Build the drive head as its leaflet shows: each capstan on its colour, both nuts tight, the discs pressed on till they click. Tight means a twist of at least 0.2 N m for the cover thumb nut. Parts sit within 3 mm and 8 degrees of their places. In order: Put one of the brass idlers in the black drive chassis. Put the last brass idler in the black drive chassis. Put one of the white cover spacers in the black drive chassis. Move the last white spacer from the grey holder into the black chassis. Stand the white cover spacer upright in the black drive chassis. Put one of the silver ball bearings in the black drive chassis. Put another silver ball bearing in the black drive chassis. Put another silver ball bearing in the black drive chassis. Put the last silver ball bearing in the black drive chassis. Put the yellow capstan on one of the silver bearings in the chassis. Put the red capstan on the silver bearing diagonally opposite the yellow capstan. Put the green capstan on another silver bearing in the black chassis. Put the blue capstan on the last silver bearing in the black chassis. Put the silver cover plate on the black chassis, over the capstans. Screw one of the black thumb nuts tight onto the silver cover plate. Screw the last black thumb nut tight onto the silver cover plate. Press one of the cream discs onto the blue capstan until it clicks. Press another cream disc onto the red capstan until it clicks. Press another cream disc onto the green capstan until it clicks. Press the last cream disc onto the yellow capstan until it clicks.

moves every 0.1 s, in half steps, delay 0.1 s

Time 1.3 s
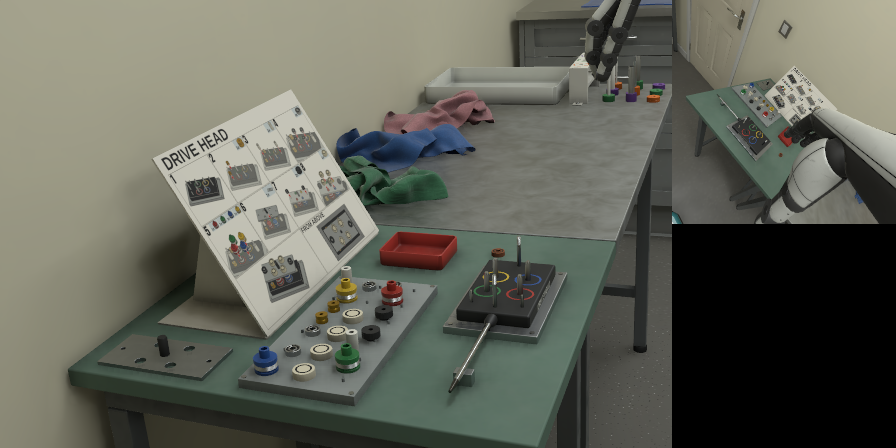C520 R607567559500600499401500513136t521485675i530648677m506649678r482650673l460647646e703486480

hold
B502502500
B509507500
B518514500
B526522500
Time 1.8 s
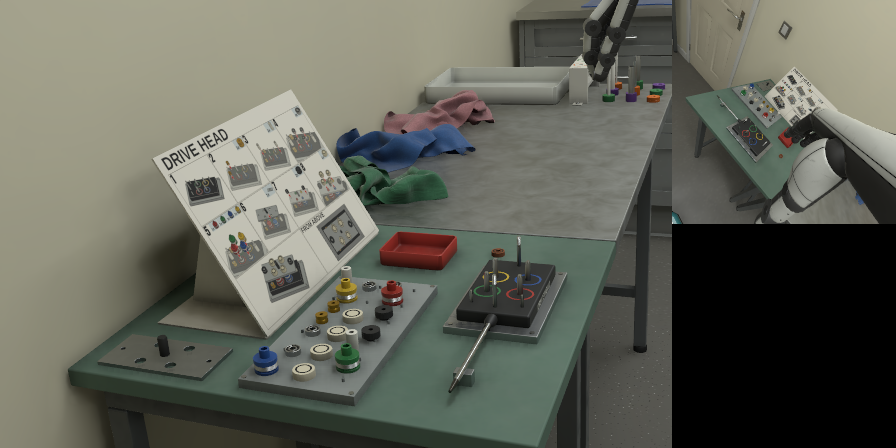C520 R605567558499600499401499513136t521484675i530648677m506649678r482650673l460647646e701486479

B534528500
B540532500
B545536500
B548539500
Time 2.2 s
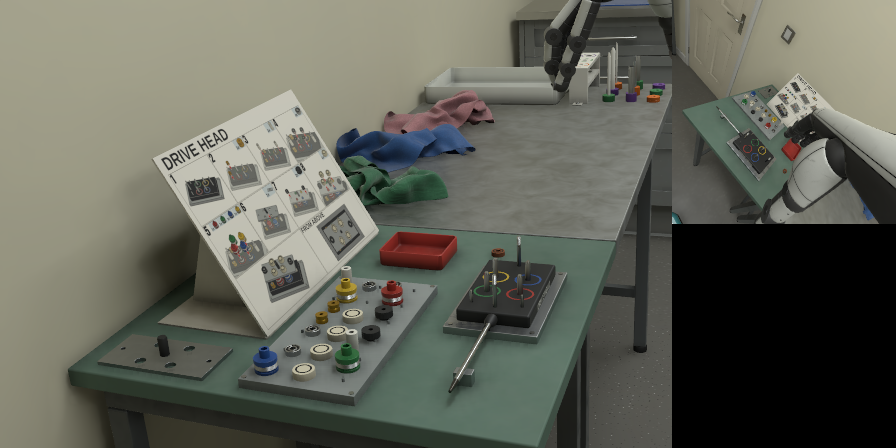C520 R587567547499600499401499513136t521484675i530648677m506649678r482650673l460647646e686486469

B550541500
B551542500
B550541499
B547539499
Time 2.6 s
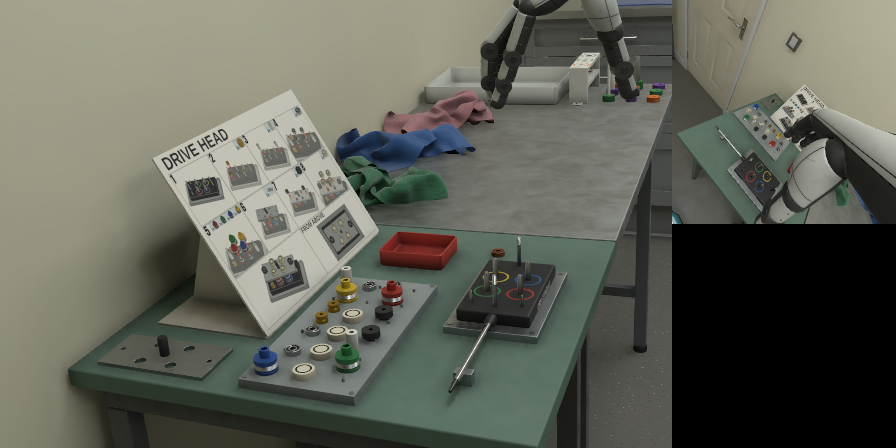C520 R563567532500600499401500513136t521484675i530648677m506649678r482650673l460647646e662486455

B543535500
B537530500
B531525500
B523519500
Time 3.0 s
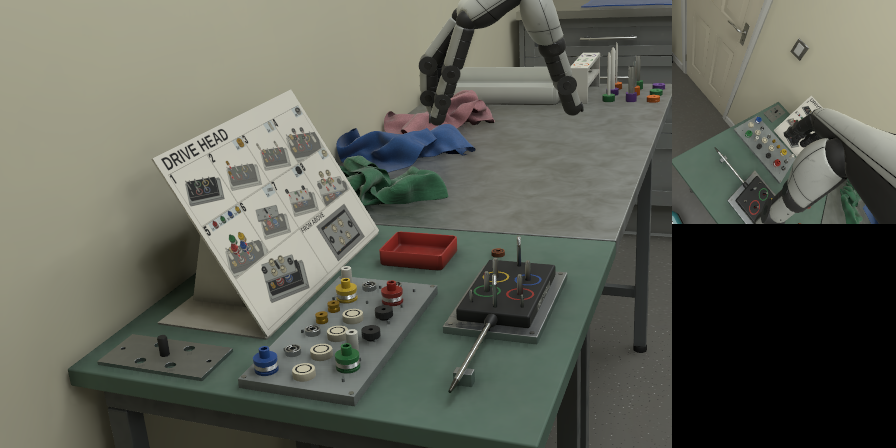C520 R543567521500600499401500513136t521484675i530648677m506649678r482650673l460647646e641486442

B514512500
hold
hold
hold
